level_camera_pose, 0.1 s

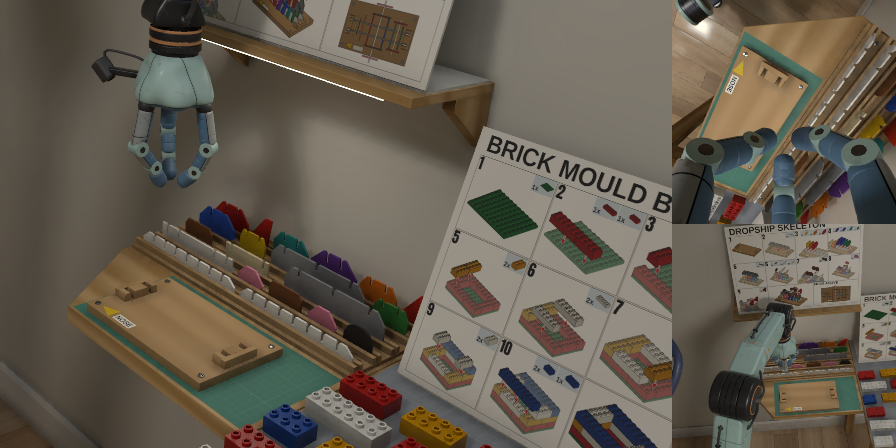R -162 386 1033, 0 100 0, 69 0 72, 16, tips 0 -15 146, 14 8 146, -14 8 147. Base. Camera 1322, 4 39 92, 99 -10 0
R460597508500600500569500572016t500500500i500500500m500500500 B500500500

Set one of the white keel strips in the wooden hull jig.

R460601508i500501500
